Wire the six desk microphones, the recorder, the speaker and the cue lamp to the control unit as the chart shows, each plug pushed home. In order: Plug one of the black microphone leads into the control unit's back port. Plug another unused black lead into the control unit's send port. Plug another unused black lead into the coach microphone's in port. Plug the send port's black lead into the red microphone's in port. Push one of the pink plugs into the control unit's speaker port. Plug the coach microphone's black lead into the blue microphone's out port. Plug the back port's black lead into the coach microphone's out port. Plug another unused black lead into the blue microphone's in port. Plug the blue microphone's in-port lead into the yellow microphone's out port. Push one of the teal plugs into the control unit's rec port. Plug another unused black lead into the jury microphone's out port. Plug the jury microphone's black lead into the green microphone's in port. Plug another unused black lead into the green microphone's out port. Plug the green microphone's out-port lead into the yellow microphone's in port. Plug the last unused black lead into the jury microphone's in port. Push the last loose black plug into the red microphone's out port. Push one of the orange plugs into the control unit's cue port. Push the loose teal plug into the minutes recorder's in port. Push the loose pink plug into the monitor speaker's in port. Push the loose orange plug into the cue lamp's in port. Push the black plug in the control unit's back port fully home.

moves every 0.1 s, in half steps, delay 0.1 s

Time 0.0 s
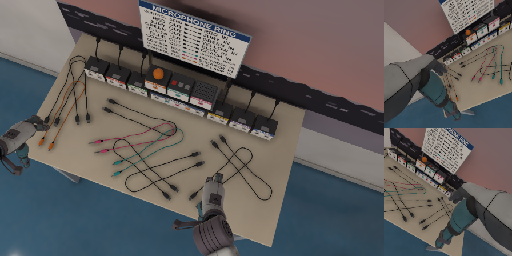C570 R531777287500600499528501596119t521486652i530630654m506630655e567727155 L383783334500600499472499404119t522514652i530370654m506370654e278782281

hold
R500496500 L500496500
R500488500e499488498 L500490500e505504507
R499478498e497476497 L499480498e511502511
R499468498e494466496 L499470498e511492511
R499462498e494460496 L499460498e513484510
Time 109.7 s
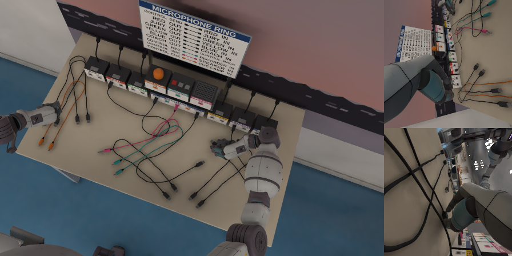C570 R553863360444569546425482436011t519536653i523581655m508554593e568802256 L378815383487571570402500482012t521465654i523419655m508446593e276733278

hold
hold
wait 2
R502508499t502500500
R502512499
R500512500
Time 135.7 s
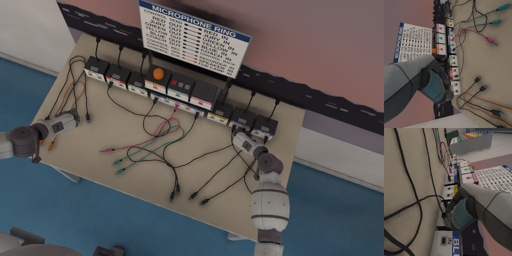C570 R583855373520570568411484543005t518540653i524574655m509555578e582803217 L399821375481571568405503470012t521465654i523419655m508446593e288733304

R489452447499504498500m500499508 L610526457502482495500
R487446430499506498500t502499500m500501509 L610526457501482497500
R491442418499510496500m500501509 L607528456501482497500
R492438414499512496500 L608528458503482497500e636556608
R495438410499514496500m500500503 L608528458503482497500e646560595
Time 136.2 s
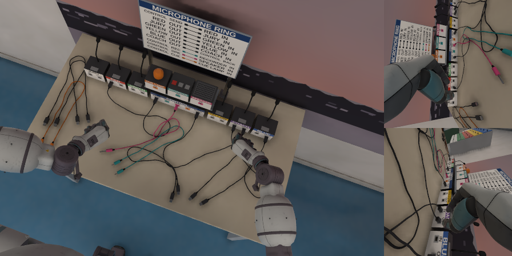C570 R580842357527570566414487549011t521536653i524580655m509554590e592789197 L427828364473571565411508454012t521465654i523419655m508446593e318744334

R499442411497516497500m500500502 L608528458503482497500e651566581
R505446411496518495500 L606528459503482497500e651572564
R512452410496518495500 L604530459501482497500e650574549
R517452413496518495500e519406425 L601526461503484497500e645570534
R520456416496518495500e522382439 L597524462504484499500e637566520
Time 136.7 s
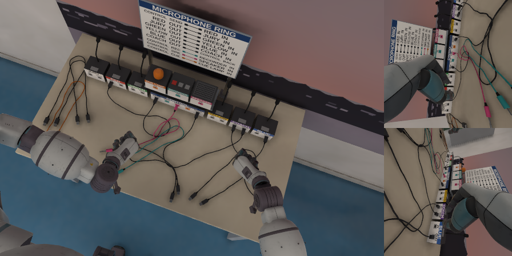C570 R582827333540571558422493563011t521536653i523580655m509554593e599766175 L454836354465571561420512441012t521465654i523419655m508446593e356762350

R520460422496518495500e523364453 L589522465504486499500e627562509
R516468439497514497500e520368473 L577520472502488499500e604550500
R511478453497512497500e517376494 L562520477502490499500e583542495
R510478462497510497500e514372508 L555514482501490497500e572534493
R507482461496508500500e507376512 L558518477501490497500e577536489
